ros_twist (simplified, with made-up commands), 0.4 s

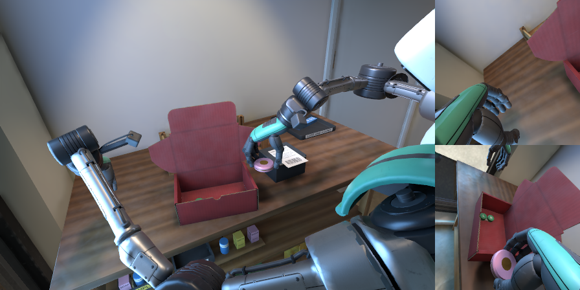R 443 62 132, 1 0 -100, 85 52 1, 50, tips 15 13 124, 22 78 126, 3 77 125, -12 70 122, -28 73 109. L 635 424 133, 1 0 -100, -97 25 -1, 40, tips 15 -20 124, 21 -74 125, 4 -74 125, -12 -75 122, -27 -77 109. Base. Camera 69 494 507, 70 -53 -48, -64 -77 -10

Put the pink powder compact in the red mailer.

right_twist: {linear: {x: 0.124, y: 0.181, z: -0.033}, angular: {x: 0.01, y: 0.02, z: -0.12}}
right_gripper: {position: 0.035}
right_thumb: {thumb_x: 0.000, thumb_y: 0.000, thumb_z: 0.000}
right_index: {index_x: 0.000, index_y: 0.000, index_z: 0.000}
right_middle: {middle_x: 0.000, middle_y: 0.000, middle_z: 0.000}
right_ring: {ring_x: 0.000, ring_y: 0.000, ring_z: 0.000}
right_little: {little_x: 0.000, little_y: 0.000, little_z: 0.000}
left_twist: {linear: {x: 0.000, y: 0.000, z: 0.000}, angular: {x: 0.00, y: 0.00, z: 0.00}}
left_gripper: {position: 0.040}
left_thumb: {thumb_x: 0.000, thumb_y: 0.000, thumb_z: 0.000}
left_index: {index_x: 0.000, index_y: 0.000, index_z: 0.000}
left_middle: {middle_x: 0.000, middle_y: 0.000, middle_z: 0.000}
left_ring: {ring_x: 0.000, ring_y: 0.000, ring_z: 0.000}
left_little: {little_x: 0.000, little_y: 0.000, little_z: 0.000}
cmd_vel: {linear: {x: 0.000, y: 0.000}, angular: {z: 0.000}}
